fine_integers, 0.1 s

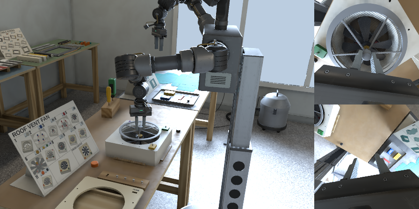R 401 -324 456, 0 0 -100, 61 -79 0, 48. L 419 135 128, 0 0 -100, 94 34 0, 24. Base. Camera 120 1633 878, 13 -92 -38, -99 -15 3
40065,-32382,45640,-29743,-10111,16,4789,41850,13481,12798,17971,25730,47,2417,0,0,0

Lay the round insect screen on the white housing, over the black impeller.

40096,-32384,45617,-29741,-10111,26,4789,41769,13474,11202,17967,25718,45,0,1,0,1
